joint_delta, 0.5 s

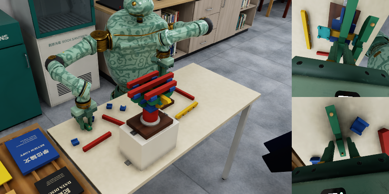R joints 93 65 -75 88 -133 114 142, 555 -437 820, -1 0 -100, -37 93 0, 34. L joints 132 9 -97 91 -99 106 -25, 489 -15 965, 0 1 -100, -95 -33 0, 15. Torso joints 172. Base. Camera 1509 -569 1642, -74 34 -57, 40 92 3

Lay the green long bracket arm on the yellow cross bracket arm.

R501499500498500501499466 L499502500501500500500516 B500500500
